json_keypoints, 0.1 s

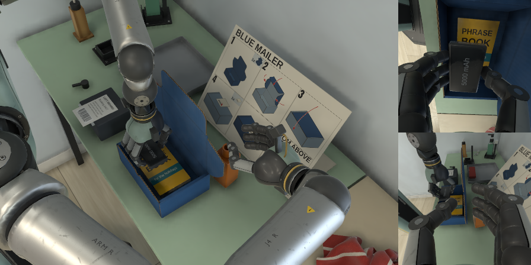R 505 -242 322, -10 93 -34, 99 11 -1, 23, tips 0 -21 145, 23 19 147, 0 19 147, -23 19 147. L 371 -32 133, 0 2 -100, 100 10 0, 47, tips 0 34 145, 23 -31 147, 0 -31 147, -23 -31 147. Base. Camera 172 -669 1041, 29 54 -79, 88 -48 0
{"right": {"points": [517.6, -354.2, 363.2, 484.1, -244.5, 322.2, 526.4, -239.9, 321.9], "thumb": [0.0, -20.9, 145.0], "index": [23.0, 19.4, 146.6], "middle": [0.0, 19.4, 146.6], "ring": [-23.0, 19.4, 146.6]}, "left": {"points": [370.7, -34.9, 253.3, 404.3, -29.0, 133.5, 337.8, -35.5, 133.2], "thumb": [0.0, 33.9, 144.8], "index": [23.0, -30.5, 146.9], "middle": [0.0, -30.7, 146.8], "ring": [-23.0, -30.9, 146.6]}, "base": [0.0, 0.0, 0.000]}

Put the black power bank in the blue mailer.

{"right": {"points": [517.3, -352.2, 363.9, 483.7, -242.5, 322.6, 526.2, -237.9, 322.4], "thumb": [0.0, -21.3, 145.2], "index": [23.0, 19.5, 147.2], "middle": [0.0, 19.5, 147.2], "ring": [-23.0, 19.5, 147.2]}, "left": {"points": [370.4, -31.2, 254.4, 396.9, -27.2, 134.5, 344.9, -32.3, 134.3], "thumb": [0.0, 18.5, 140.5], "index": [23.0, -21.5, 145.3], "middle": [0.0, -21.6, 145.3], "ring": [-23.0, -22.5, 145.2]}}
